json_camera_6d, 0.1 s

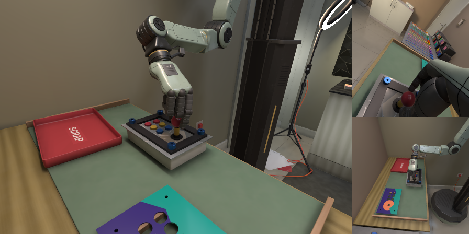R 4 6 573, -2 91 41, 50 37 -78, 24, tips 20 26 149, 19 86 150, 9 52 85, -13 50 74. Base. Camera 1166, 3 -91 -41
{"arm": {"position": [0.004, 0.006, 0.573], "rotation": [0.866, -0.190, 0.463, 0.500, 0.366, -0.785], "gripper": 0.024, "thumb": [0.020, 0.026, 0.149], "index": [0.019, 0.086, 0.150], "middle": [0.009, 0.052, 0.085], "ring": [-0.013, 0.050, 0.074]}, "base": [0.000, 0.000, 0.000]}

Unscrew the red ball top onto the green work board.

{"arm": {"position": [0.003, 0.007, 0.573], "rotation": [0.979, -0.057, 0.194, 0.200, 0.409, -0.890], "gripper": 0.024, "thumb": [0.020, 0.027, 0.149], "index": [0.019, 0.086, 0.150], "middle": [0.008, 0.052, 0.089], "ring": [-0.013, 0.049, 0.080]}, "base": [0.000, 0.000, -0.001]}
